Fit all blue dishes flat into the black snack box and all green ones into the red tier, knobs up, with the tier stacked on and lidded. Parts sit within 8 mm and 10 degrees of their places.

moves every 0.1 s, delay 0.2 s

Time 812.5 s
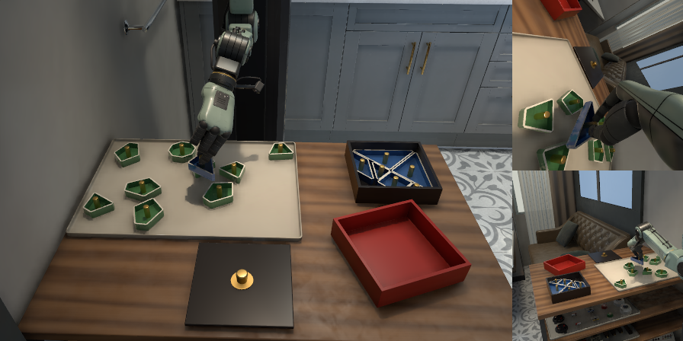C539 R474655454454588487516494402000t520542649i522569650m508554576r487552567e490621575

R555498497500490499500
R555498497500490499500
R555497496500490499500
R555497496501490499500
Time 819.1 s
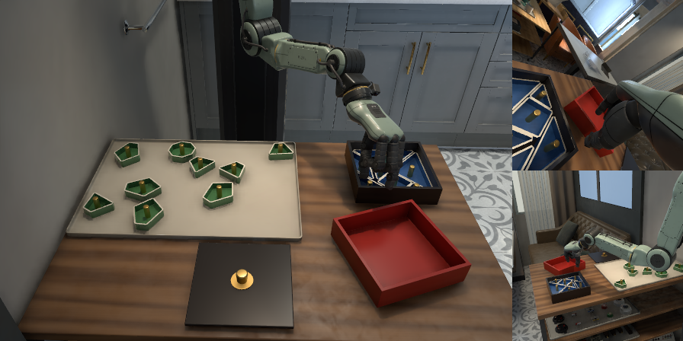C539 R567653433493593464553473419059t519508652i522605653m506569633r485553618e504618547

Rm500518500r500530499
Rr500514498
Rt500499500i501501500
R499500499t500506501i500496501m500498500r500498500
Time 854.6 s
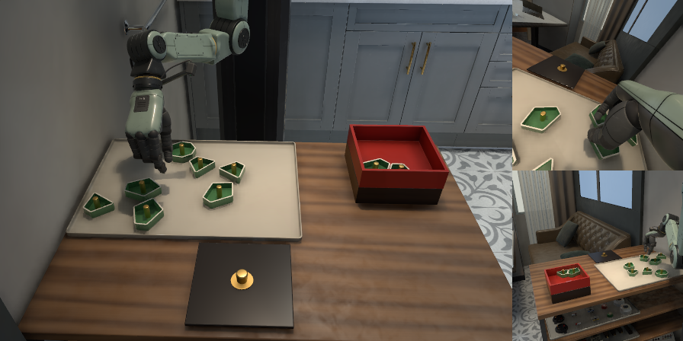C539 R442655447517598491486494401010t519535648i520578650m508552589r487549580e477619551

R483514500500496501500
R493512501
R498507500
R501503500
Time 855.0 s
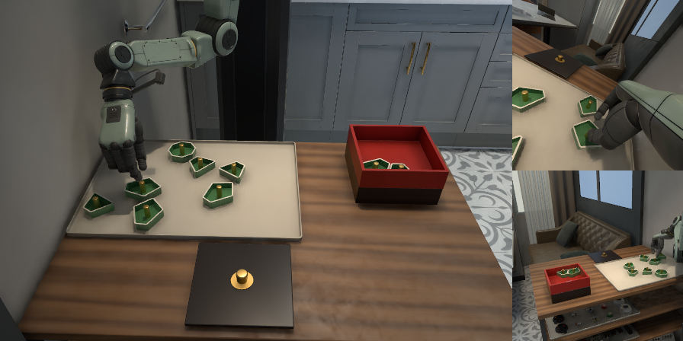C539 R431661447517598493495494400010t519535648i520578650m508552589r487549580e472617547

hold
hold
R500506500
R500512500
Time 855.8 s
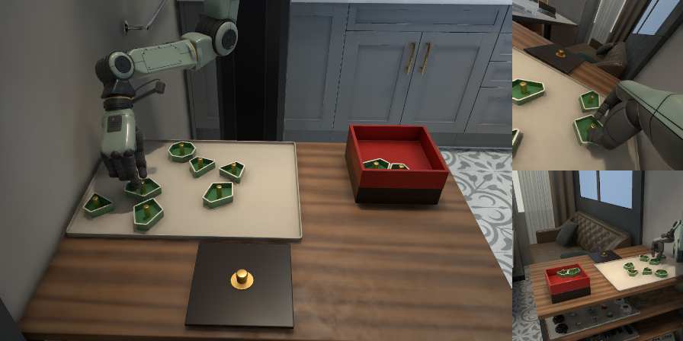C539 R431667447517598493494494400010t519535648i520578650m508552589r487549580e472617548

Rt500504500i500495500
R500500499t500504500i500495500
Rt500504500i500495500
Rt500504500i501495500
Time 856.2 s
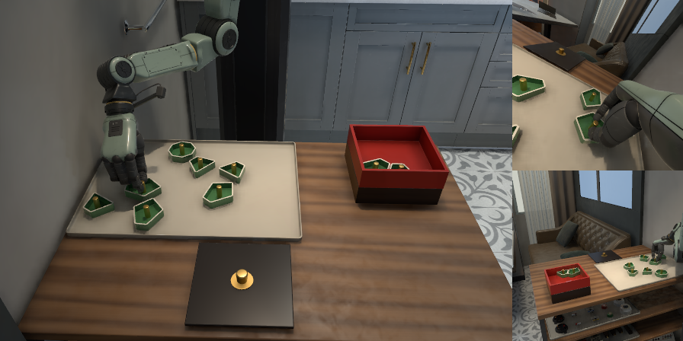C539 R431669447517598492494493400003t520540649i521572650m508552589r487549580e473617548

Rt500502499i500498499
R500499500t500505498i501494498m500500498r500500498
R500493500t500507497i501493497m501500496r500500496
R502485500t501507498
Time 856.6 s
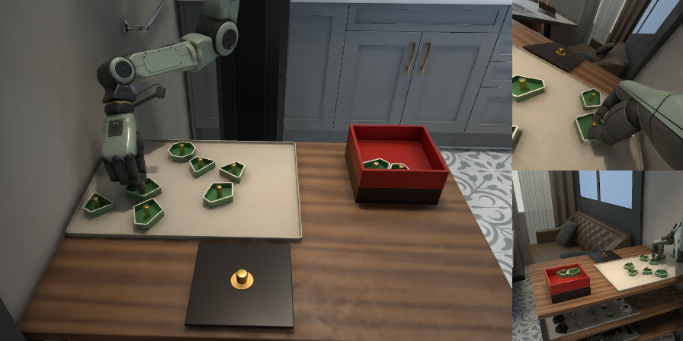C539 R430669447517598492494493400001t520541649i521570650m508552589r487549580e473617548

R513479500500502500500t501508498i501493498m500500496r500500497
R526477501500504500500m500500496r500500497
R539480501500505500500m500500496r500500497
R549485501501506500500m500500496r500501497
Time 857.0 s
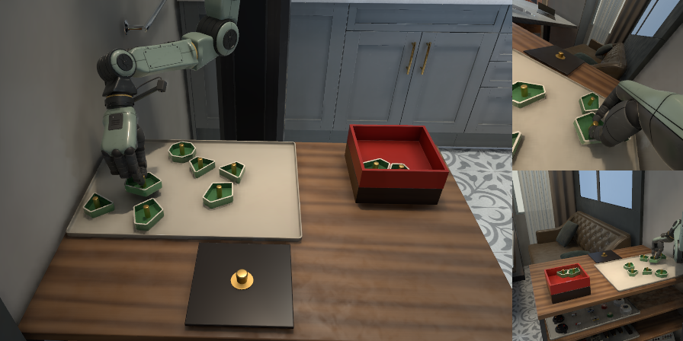C539 R434662447517598492492493401000t519542648i522569650m508552584r487549575e476618550

R553489501501507500500m500500496r500501497
R553491501500508499500
R553492501499507499500m500500497r500501497
R553492501499507499500
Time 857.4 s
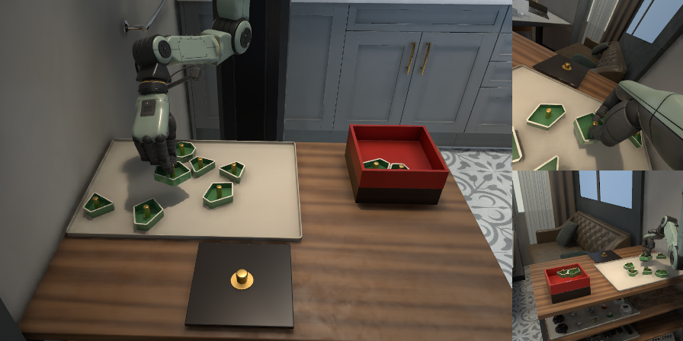C539 R456656447515598491482494402000t519542648i522569650m508553579r487550571e486621560

R553493501500507499500m500501498r500501498
R552493501500507500500
R551493501500507500500
R551493501500507499500
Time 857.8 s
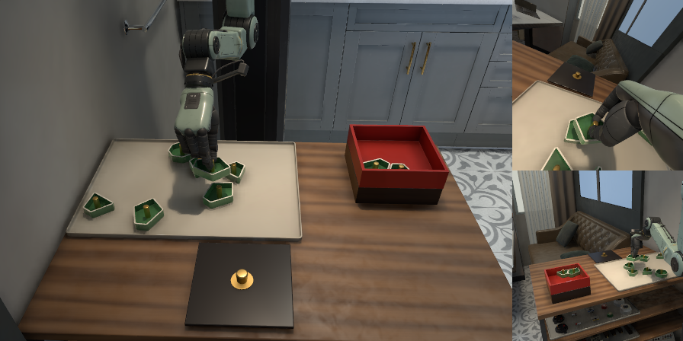C539 R479652448514598489471493405000t519542648i522569650m508553576r487551568e490621567

R551493501500506499500
R552492501500506499500
R552492500500507499500
R553493500501507499500
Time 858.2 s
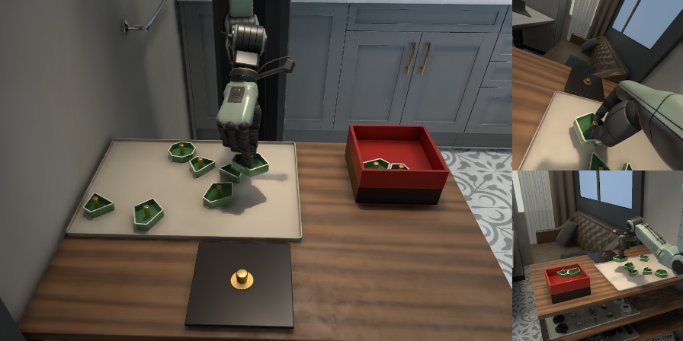C539 R502649448512598487461493408000t519542648i522569650m508554576r487551568e490621566

R554493501501507499500
R554493501500507499500
R553492501500507499500
R553492501501507499500
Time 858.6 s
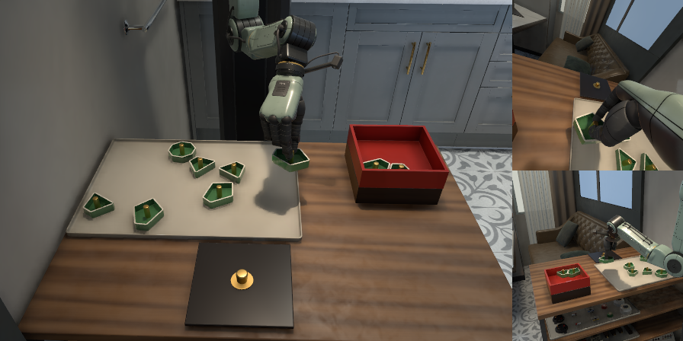C539 R526646448511598485450493414000t519542648i522569650m508554576r487551568e496620557

R554493500501507500500
R554493500501507500500
R554492501501507499500
R554492501500507499500
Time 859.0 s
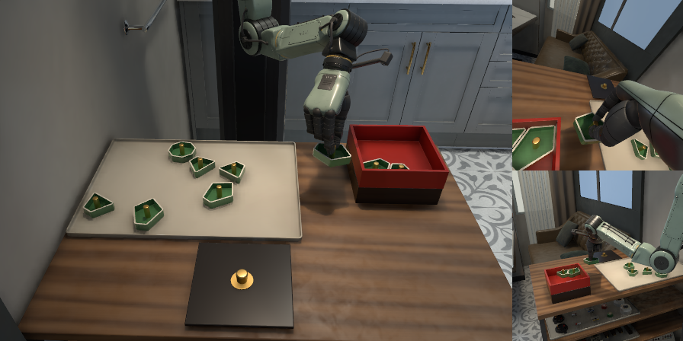C539 R550643449509598484440493420000t519542648i522569650m508554576r487551568e509617546

R554492501500507500500t502507499r500501499
R554492501501507500500
R552494501501506499500
R549497501500506499500
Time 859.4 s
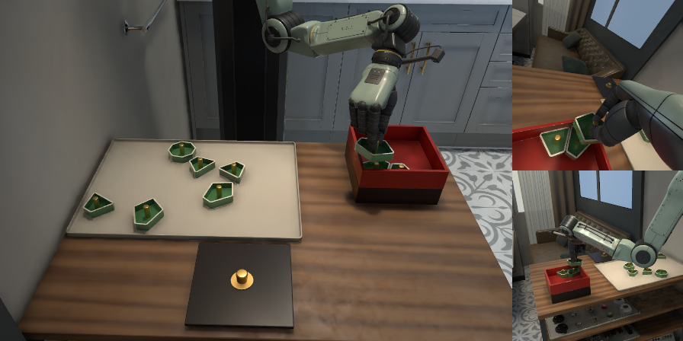C539 R574639449508598483431493428001t520542649i522569650m508554576r487552568e528608537

R541500501500505500500
R533503501500504500500
R521507500500503499500
R510509500
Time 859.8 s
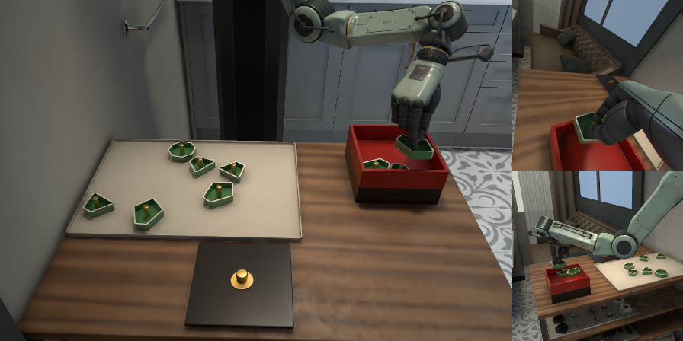C539 R594639449505598482425492434001t520542649i522569650m508554576r487552567e543598532

R503507500
hold
hold
hold
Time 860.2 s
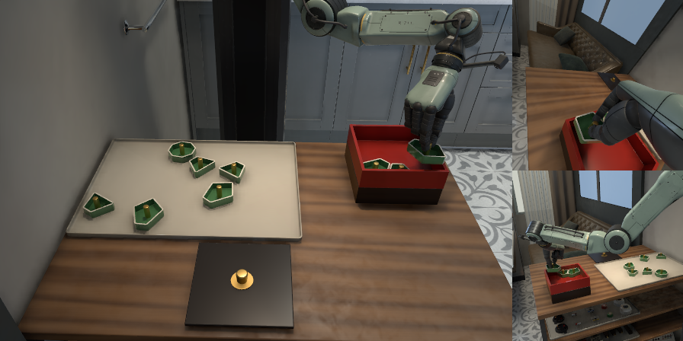C539 R598642449506598482424493436001t520542649i522569650m508554576r487552567e545596531

R498501500502500498500
R497503500503500497500
R498507500
R500511500
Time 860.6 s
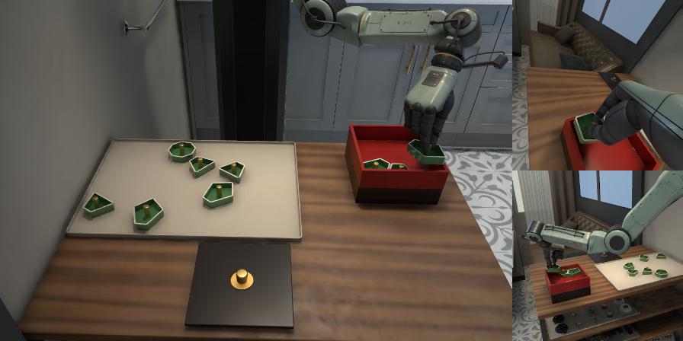C539 R598643449508598484423496436001t520542649i522569650m508554576r487552567e544597531

R501513501
R502513500
R502512500
R500511500
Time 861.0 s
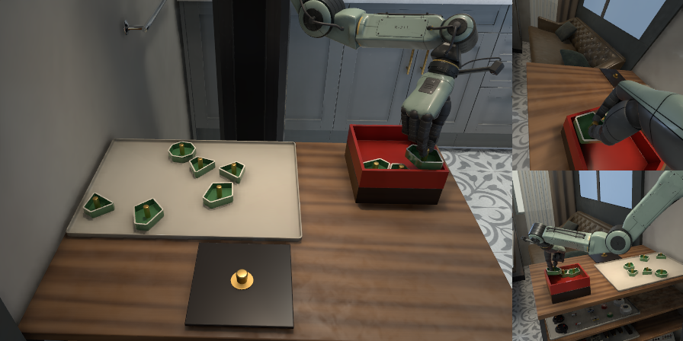C539 R598648450509598485424497436001t520542649i522569650m508554576r487552567e544597531

R500510498
R499510496
R500507496
R500506497t501506498i501495498
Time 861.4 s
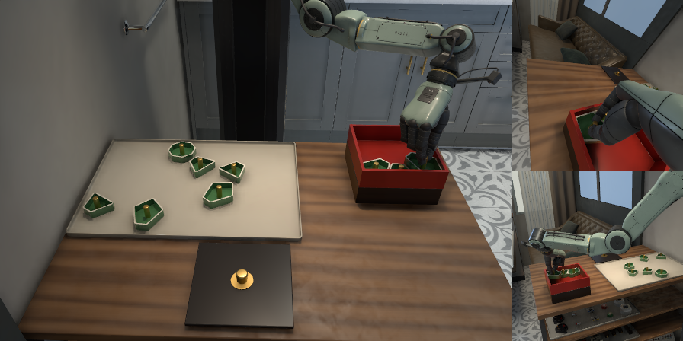C539 R599653449508598485424497436001t520542649i522569650m508554576r487552567e544596530

R500505499t500502499i500498499
R499503500t500499500i500501500
hold
Rt500499500i500501500
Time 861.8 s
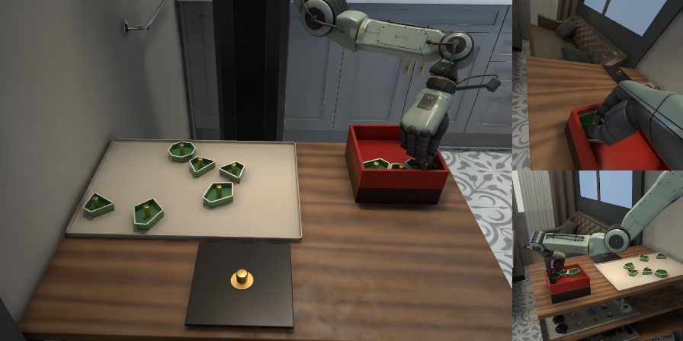C539 R599656448509598485424497436001t520541649i521570650m508554576r487552567e545596530

Rt500499500i500501500
Rt500497500i499503500
Rt500496500i499504500
Rt500497500m500500502r500499503
Rt500499500i500502500m500499506r500499506
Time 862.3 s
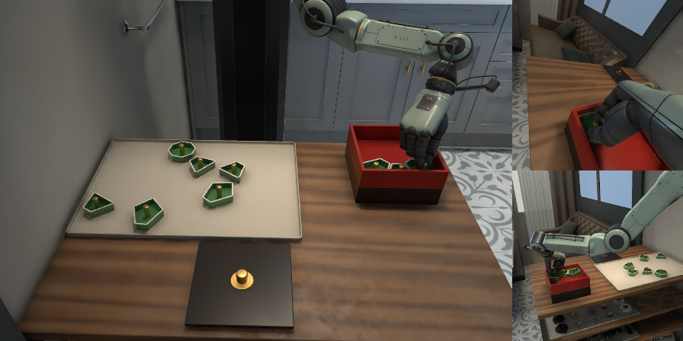C539 R598656448509598485424497436007t520537649i521573650m508554576r487552567e544596530

R500498500m500499505r500499506
R500491500t500501500m500499508r500499506
R498483501t500499500i500502500r500498505
R492476502500501500500m499500506r500498505
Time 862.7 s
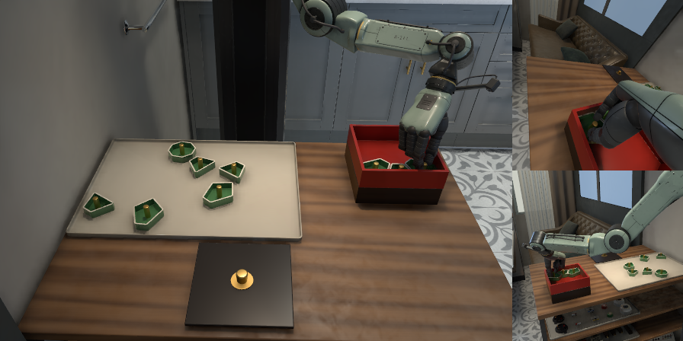C539 R598654448509598485424497436008t520536649i521575650m508552583r487551574e544596530

R481474503499504499500
R465482505498508498500m500500503
R452493508497510498500r500500501
R447501509497511499500
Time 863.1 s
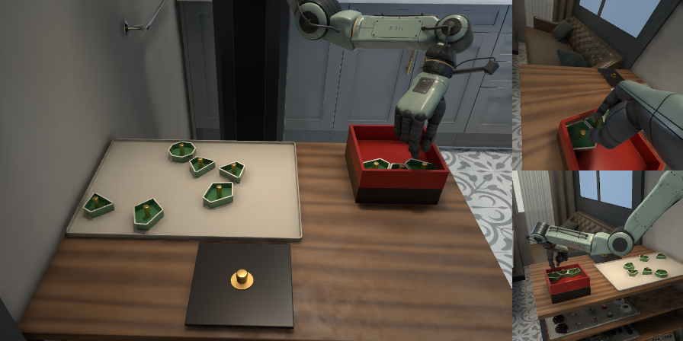C539 R593645449510598483421497439010t520535649i521577650m508552588r487549579e541599531

R446505509496511499500
R447507509496511499500
R447507510496512499500
R447507509496512500500
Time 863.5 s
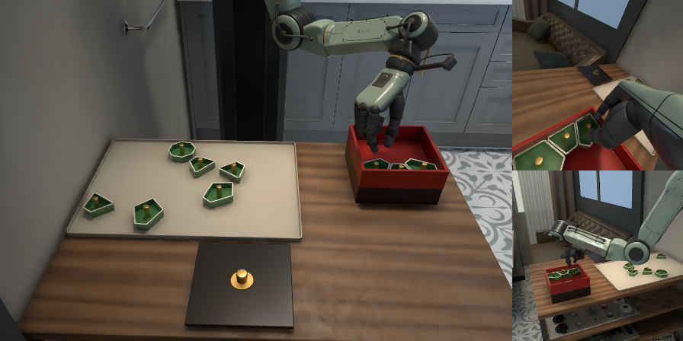C539 R567645453509596475411497454010t520535649i521577650m508552590r487549580e523611540

R447507509496511500500
R447507509496511500500
R448507509496512500500
R448506509496512500500
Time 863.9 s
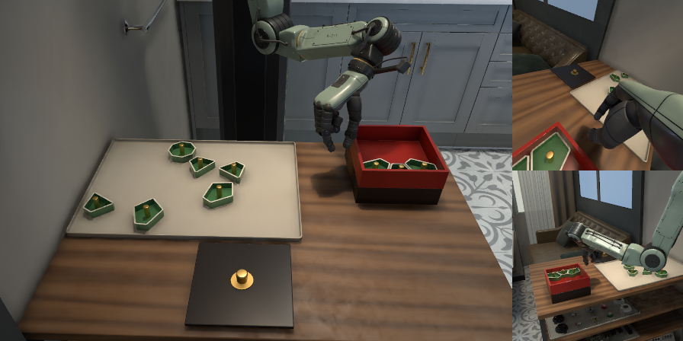C539 R543648457506595468405496470010t520535649i521577650m508552590r487549580e510617548

R448506509496511500500
R448507509496511501500
R448507509496511501500
R449507509495511501500
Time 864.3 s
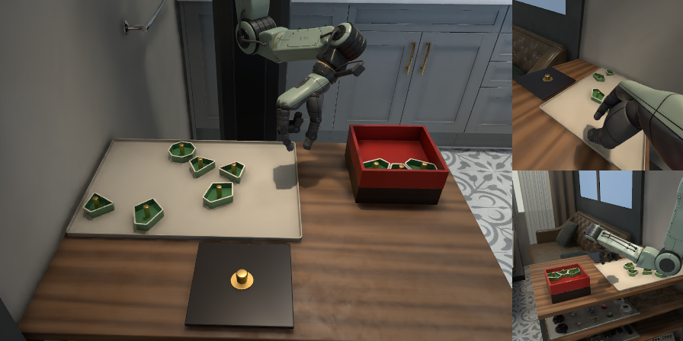C539 R523650460502593463401496485010t520535649i521577650m508552590r487549580e501619555

R450508509495511501500
R453511508496511501500
R458513507497510502500
R467515506497507502500
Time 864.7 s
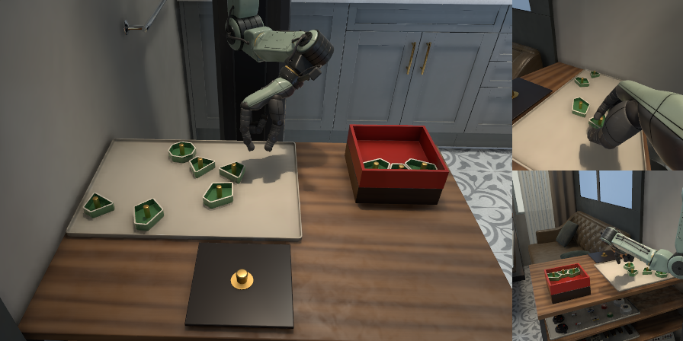C539 R497654464494590456400495504010t520535649i521577650m508552590r487549580e491621566

R478515504498505501500
R489514502499503501500
R496511500
R499506500
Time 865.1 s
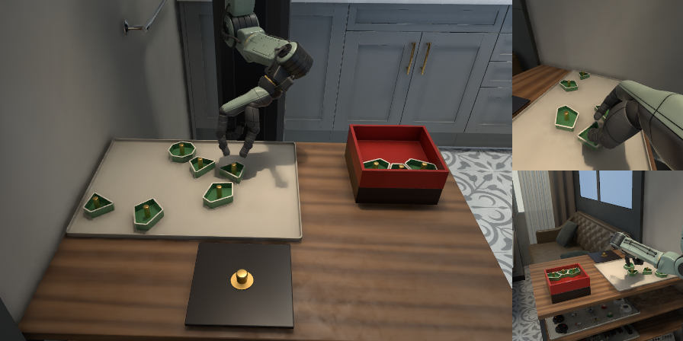C539 R487660466490588455401495512010t520535649i521577650m508552590r487549580e489621571

hold
hold
R501506500
R501513500
